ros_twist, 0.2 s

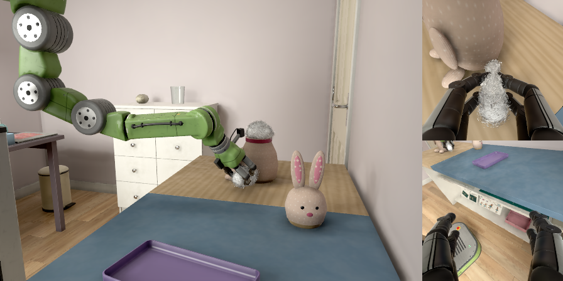R 303 -356 81, 51 64 -58, 76 -65 -5, 126, tips 18 -74 147, 18 74 147, -18 74 147, -18 -74 147. L 541 526 40, 23 63 -74, 94 -35 0, 0, tips 18 9 144, 18 -6 143, -18 -8 144, -18 9 144. Base. Camera 928 -317 334, -51 84 -19, 85 52 -1

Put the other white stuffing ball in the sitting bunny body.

right_twist: {linear: {x: 0.000, y: 0.000, z: 0.000}, angular: {x: 0.00, y: 0.00, z: 0.00}}
right_gripper: {position: 0.126}
right_thumb: {thumb_x: 0.000, thumb_y: 0.000, thumb_z: 0.000}
right_index: {index_x: 0.000, index_y: 0.000, index_z: 0.000}
right_middle: {middle_x: 0.000, middle_y: 0.000, middle_z: 0.000}
right_ring: {ring_x: 0.000, ring_y: 0.000, ring_z: 0.000}
left_twist: {linear: {x: -0.015, y: -0.017, z: 0.094}, angular: {x: -0.01, y: 0.02, z: -0.02}}
left_gripper: {position: 0.000}
left_thumb: {thumb_x: 0.000, thumb_y: 0.023, thumb_z: 0.019}
left_index: {index_x: 0.000, index_y: -0.034, index_z: 0.032}
left_middle: {middle_x: 0.000, middle_y: -0.036, middle_z: 0.031}
left_ring: {ring_x: 0.000, ring_y: 0.036, ring_z: 0.032}
cmd_vel: {linear: {x: 0.000, y: 0.000}, angular: {z: 0.00}}
